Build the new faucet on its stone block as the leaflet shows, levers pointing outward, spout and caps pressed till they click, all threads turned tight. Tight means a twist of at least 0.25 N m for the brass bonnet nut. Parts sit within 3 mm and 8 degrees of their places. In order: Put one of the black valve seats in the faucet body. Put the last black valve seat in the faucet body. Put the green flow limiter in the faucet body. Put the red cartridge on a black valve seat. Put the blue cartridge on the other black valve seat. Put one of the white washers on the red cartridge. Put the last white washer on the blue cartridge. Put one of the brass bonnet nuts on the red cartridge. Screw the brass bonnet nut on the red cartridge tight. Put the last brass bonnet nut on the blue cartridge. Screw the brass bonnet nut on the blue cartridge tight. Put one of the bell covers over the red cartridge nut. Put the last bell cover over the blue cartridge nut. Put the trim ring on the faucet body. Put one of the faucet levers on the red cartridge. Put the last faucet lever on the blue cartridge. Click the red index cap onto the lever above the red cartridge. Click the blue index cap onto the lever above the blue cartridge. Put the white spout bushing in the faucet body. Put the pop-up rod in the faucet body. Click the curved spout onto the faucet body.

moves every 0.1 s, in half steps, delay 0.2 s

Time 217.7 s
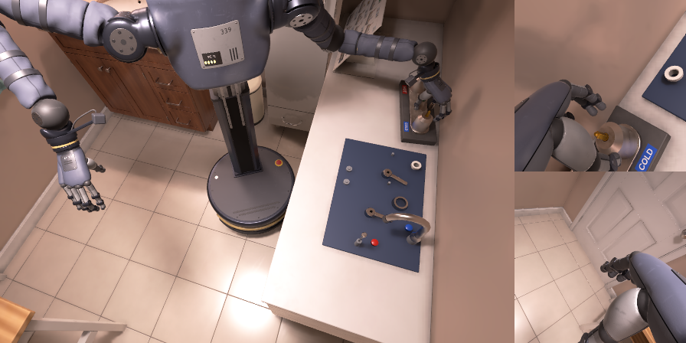C561 R377675336500600500522500402096t515488623i521606624m504606625r487607622l472604602e334578411 L637719425501600500425501566059t515490624i524417625m507416625r490459565l479461559e551679481

L413502432496504498500t500490500i499506500m500505500
L417508428496504498500t500498500i500506500m500505500
L424510424496504498500t500497500m500504500
L434510415494504496500t499500500i500501500m500501500
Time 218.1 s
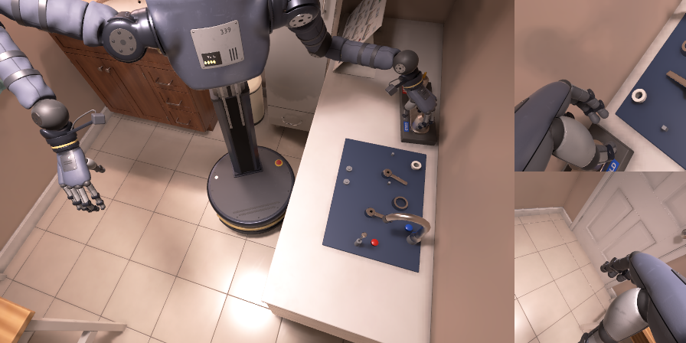C561 R377675336500600500522500402096t515488623i521606624m504606625r487607622l472604602e334578411 L619717411504600497427505568031t515476624i523430626m507429625r490459566l479461560e542684481

L447510407494504496500t500492499i499504499m500503499r500500499l500500499
L465510400496504496500t500499500i500501500m500501500r500501500l500500499
L479512395496504496500t501493498i500505499m500505499r500500499l500500499e502530422
L497510392496504498500t500501500i500499500m500500501r500500501l500500501
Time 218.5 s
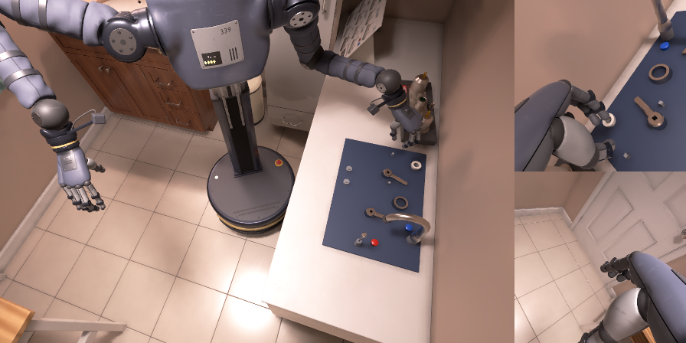C561 R377675336500600500522500402096t515488623i521606624m504606625r487607622l472604602e334578411 L605719392507600493429510570024t515472624i523434625m507433625r490459565l479461559e535690473

L509510392496504498500m500499500
L517510395496502496500
L521512397494502496500
L521524407494504496500
